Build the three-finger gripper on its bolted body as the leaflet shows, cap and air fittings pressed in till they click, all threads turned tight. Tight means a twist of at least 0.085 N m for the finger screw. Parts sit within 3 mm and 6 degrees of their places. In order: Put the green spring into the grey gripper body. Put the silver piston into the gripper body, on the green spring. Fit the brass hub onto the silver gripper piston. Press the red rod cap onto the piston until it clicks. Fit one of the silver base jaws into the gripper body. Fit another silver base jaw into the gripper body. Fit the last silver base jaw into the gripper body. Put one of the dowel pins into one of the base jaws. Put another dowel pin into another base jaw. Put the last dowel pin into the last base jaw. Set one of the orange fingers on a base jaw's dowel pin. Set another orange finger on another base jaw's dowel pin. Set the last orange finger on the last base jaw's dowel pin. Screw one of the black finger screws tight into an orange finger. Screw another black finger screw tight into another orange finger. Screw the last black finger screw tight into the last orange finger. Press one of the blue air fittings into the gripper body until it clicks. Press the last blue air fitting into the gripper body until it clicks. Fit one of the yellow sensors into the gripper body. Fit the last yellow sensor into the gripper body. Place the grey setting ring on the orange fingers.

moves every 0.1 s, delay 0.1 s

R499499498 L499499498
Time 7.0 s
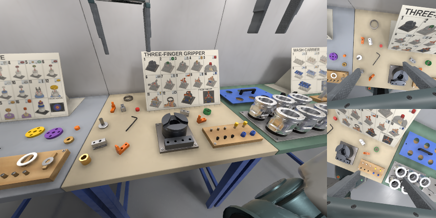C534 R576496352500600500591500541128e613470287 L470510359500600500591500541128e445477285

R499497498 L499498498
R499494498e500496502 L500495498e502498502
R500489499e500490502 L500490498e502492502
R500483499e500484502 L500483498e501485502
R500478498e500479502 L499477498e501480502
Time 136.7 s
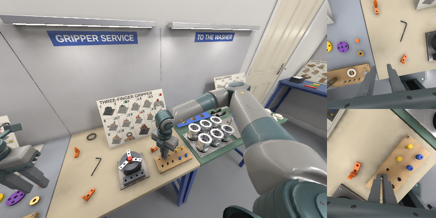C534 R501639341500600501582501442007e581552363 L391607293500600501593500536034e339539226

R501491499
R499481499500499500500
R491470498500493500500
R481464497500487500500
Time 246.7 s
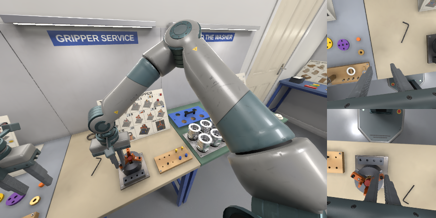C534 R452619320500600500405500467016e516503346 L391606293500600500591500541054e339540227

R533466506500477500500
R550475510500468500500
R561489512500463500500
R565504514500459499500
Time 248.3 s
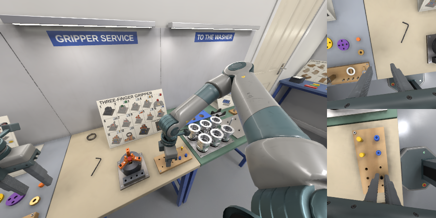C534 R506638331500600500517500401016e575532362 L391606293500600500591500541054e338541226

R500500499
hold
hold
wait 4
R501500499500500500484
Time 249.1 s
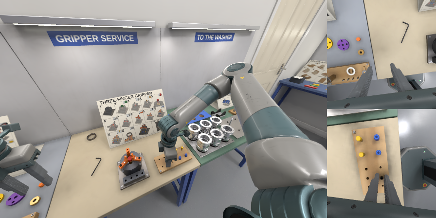C534 R505639332500600500516500401016e575533363 L391606293500600500591500541054e338541227

hold
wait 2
R501498499
R500490499500499500500
R498481499500497500500
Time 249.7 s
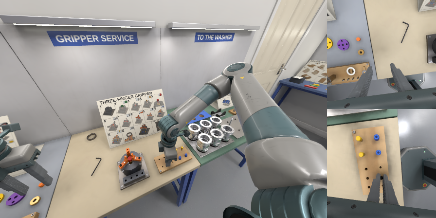C534 R506638331500600500516500401009e575533363 L391606293500600500591500541054e338541227

R491468501500489500500
R481461502500481500500
R468458505500472500500e475469496
R457460507500466500500e464471497
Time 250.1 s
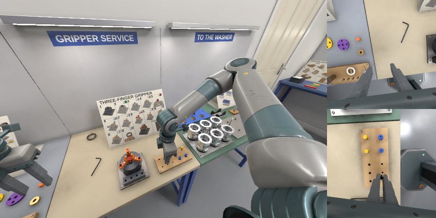C534 R503630332500600500526500403009e574527361 L391606293500600500591500541054e338541227

R449465509500461500500
R444469509500458500500
R442474509500457500500
R441478509500457501500
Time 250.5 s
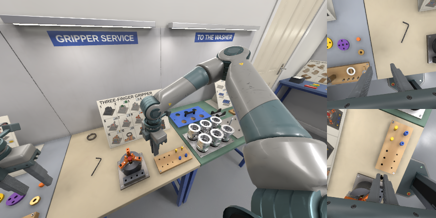C534 R487618335501600500564499423009e562519361 L391606293500600500591500541054e339541227

R440483510500459501500e450501499
R441487510501461501500
R445495509501466501500
R453503508501471501500
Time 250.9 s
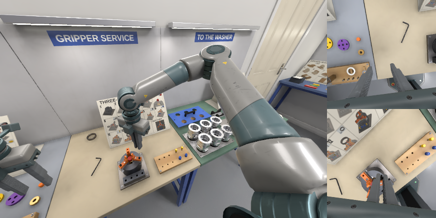C534 R467611338501600499592499462009e544518360 L391606293500600500591500541054e339540227

R468511506500480501500
R483513504500488501500
R495510501
hold
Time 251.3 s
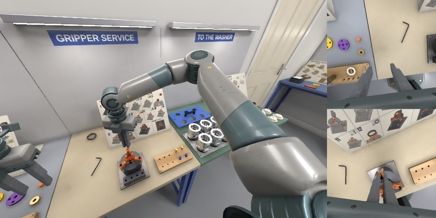C534 R454613341501600500599499489009e533523360 L391606293500600500591500541054e339540227

hold
hold
hold
hold
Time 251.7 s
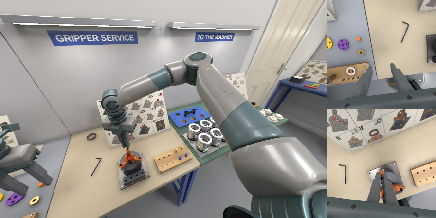C534 R453615341500600500600500490009e533524361 L391606293500600500591500541054e339540227

R502501499
R502502499
R501504499
R501504500
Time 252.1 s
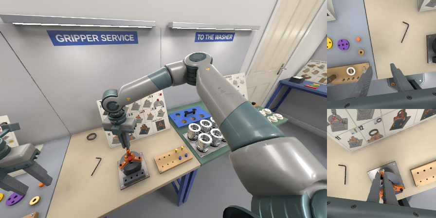C534 R453615341500600500600500490009e533524361 L391606293500600500591500541054e339540227

R501505500
R501505500
R502506499
R501505499
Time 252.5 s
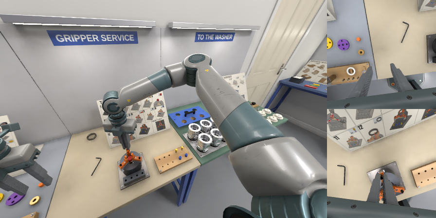C534 R453617341500600500600500490009e532525361 L391606293500600500591500541054e339540227

R501505499
R501505500
R502504500
R502503499
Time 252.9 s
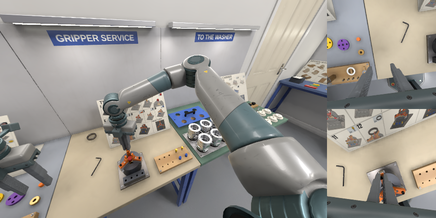C534 R453619341500600500600500490009e532526361 L391606293500600500591500541054e339540227

R501500499
hold
hold
R501500499500523500500e497495498
R501500499500547500500
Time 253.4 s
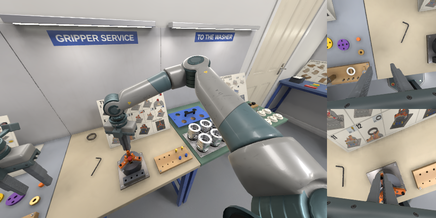C534 R453620341500600500599500490009e532527361 L391606293500600500591500541054e339540227

R501500499500566500500
R501500499500571500500e494488495
R501500499500572500500
R501500499500573501500
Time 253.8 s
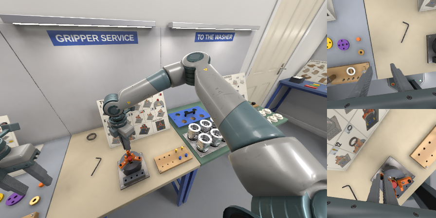C534 R453620341500600500575500434009e531523360 L391606293500600500591500541054e339540227

R501500499500573501500e494486494
R501500499500573501500
R501500498500572500500
R501500498500572500500
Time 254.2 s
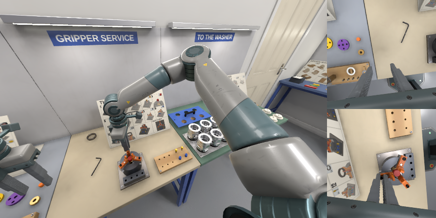C534 R453620341500600500499500400009e529518358 L391606293500600500591500541054e339540227

R501500498500573500500e491484491
R501500498500573500500
R501500498500573500500
R501500498500573501500e489481488
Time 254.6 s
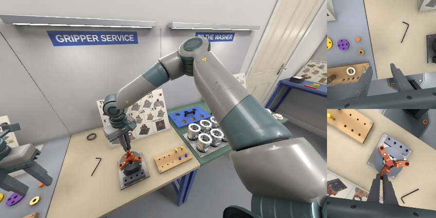C534 R453620341500600501424500435009e527512355 L391606293500600500591500541054e339541227

R501500498500573501500
R501500498500572501500
R501500498499572501500e485480483
R500500499499572501500
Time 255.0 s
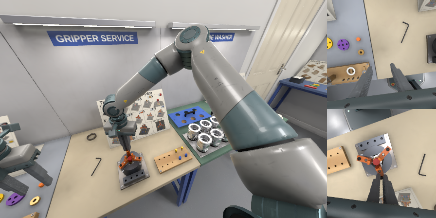C534 R453620341500600501401500514009e523505350 L391606293500600500591500541054e339541227

R500500499500573500500
R500500499500569500500
R500500499500549500500
R500500499500526501500
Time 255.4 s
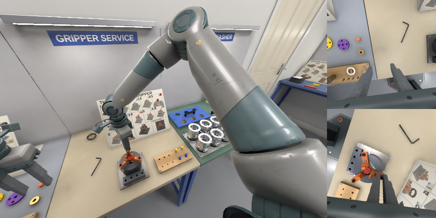C534 R453620341500600500445500583009e518497343 L391606293500600500591500541054e339540227

hold
hold
hold
hold
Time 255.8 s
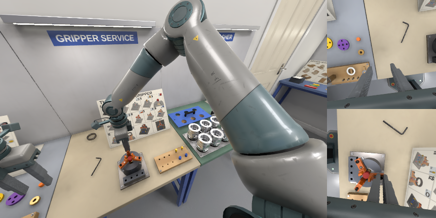C534 R453620341500600500465500594009e516494341 L391606293500600500591500541054e339540227

R501499499500500500500
hold
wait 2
R501499499500500500500
hold
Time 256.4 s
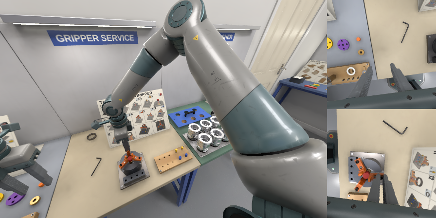C534 R454620341500600500466500594009e516494341 L391606293500600500591500541054e339540227

hold
hold
R501500499499476501510
R500500499499453501508
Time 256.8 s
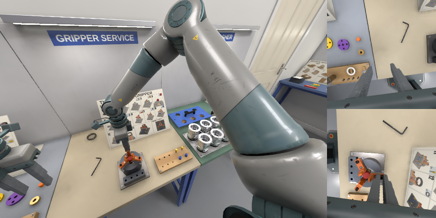C534 R454620341501600501465500594009e516494340 L391606293500600500591500541054e339540227

R501500500499434500500
R501500500500430500500
R501500500500429500500
R501499500500429500500
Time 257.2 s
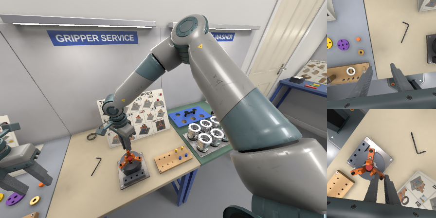C534 R453620341500600500412500547017e521501347 L391606293500600500591500541054e339540227

R501499500500428500500
R501499500500428500500e510522514
R502500500500429501500
R502500499500429501500
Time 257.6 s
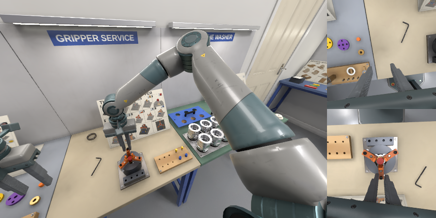C534 R453620341501600500406501466017e525509353 L391606293500600500591500541054e339540227

R501500499500429500500
R501499499500429500500e505519509
R501499500500429500500
R501499500500429500500
